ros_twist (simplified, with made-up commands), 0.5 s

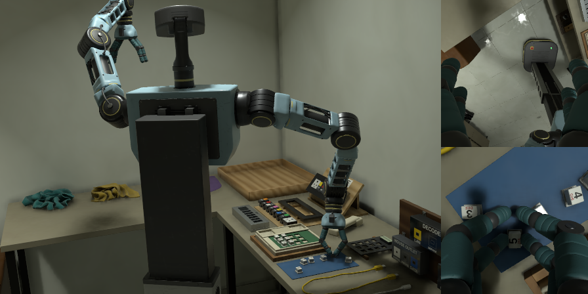R 261 -436 31, -37 2 -93, 5 100 0, 4, tips 19 -11 130, 19 9 130, -19 14 131, -19 -14 131. L 470 346 710, 0 0 -100, 0 -100 0, 112, tips 19 66 131, 19 -66 131, -19 -66 131, -19 66 131. Base. Camera -1552 -482 836, 95 22 -22, 22 -97 -6

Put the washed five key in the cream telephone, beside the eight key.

right_twist: {linear: {x: 0.060, y: 0.100, z: 0.102}, angular: {x: 0.19, y: 0.16, z: 0.41}}
right_gripper: {position: 0.009}
right_thumb: {thumb_x: 0.000, thumb_y: 0.000, thumb_z: 0.000}
right_index: {index_x: 0.000, index_y: 0.000, index_z: 0.000}
right_middle: {middle_x: 0.000, middle_y: -0.004, middle_z: -0.001}
right_ring: {ring_x: 0.000, ring_y: 0.000, ring_z: 0.000}
left_twist: {linear: {x: 0.000, y: -0.001, z: 0.000}, angular: {x: 0.00, y: 0.00, z: 0.00}}
left_gripper: {position: 0.112}
left_thumb: {thumb_x: 0.000, thumb_y: 0.000, thumb_z: 0.000}
left_index: {index_x: 0.000, index_y: 0.000, index_z: 0.000}
left_middle: {middle_x: 0.000, middle_y: 0.000, middle_z: 0.000}
left_ring: {ring_x: 0.000, ring_y: 0.000, ring_z: 0.000}
cmd_vel: {linear: {x: 0.000, y: 0.000}, angular: {z: 0.000}}
